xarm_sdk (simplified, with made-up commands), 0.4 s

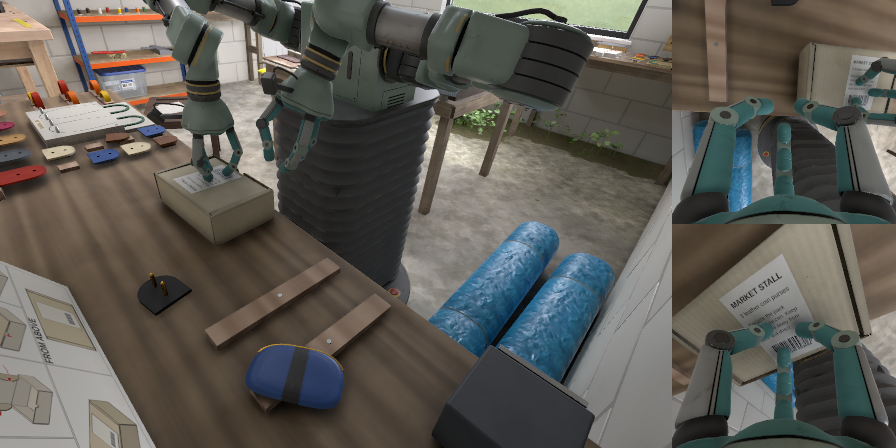R 473 31 883, 3 0 -100, -85 -53 -3, 30, tips 0 -23 146, 20 12 146, -20 11 146. L 434 217 968, 37 -12 -92, 54 -78 32, 28, tips 0 22 146, 19 -11 147, -19 -11 146. Base. Camera 768 664 1242, -59 -55 -59, -71 70 6
right.set_servo_cartesian([473.0, 30.5, 883.0, -178.4, -0.8, -58.0])
right.set_gripper_position(179)
right.move_thumb(0.0, -22.7, 146.4)
right.move_index(20.3, 11.9, 146.3)
right.move_middle(-19.9, 11.2, 146.4)
left.set_servo_cartesian([433.9, 216.7, 968.4, 160.6, -13.0, 39.1])
left.set_gripper_position(170)
left.move_thumb(0.0, 22.2, 146.3)
left.move_index(19.1, -11.0, 146.5)
left.move_middle(-19.4, -11.0, 146.2)
base.move(0.0, 0.0, 0.0)

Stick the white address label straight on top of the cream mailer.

right.set_servo_cartesian([472.6, 27.3, 893.7, -179.0, -0.8, -58.0])
right.set_gripper_position(194)
right.move_thumb(0.0, -26.2, 147.4)
right.move_index(21.6, 12.6, 147.0)
right.move_middle(-21.9, 13.7, 147.4)
left.set_servo_cartesian([435.2, 217.3, 967.1, 160.6, -13.0, 39.1])
left.set_gripper_position(222)
left.move_thumb(0.0, 27.2, 146.3)
left.move_index(23.1, -14.0, 146.5)
left.move_middle(-23.4, -13.0, 146.2)
base.move(0.2, 0.0, 0.0)
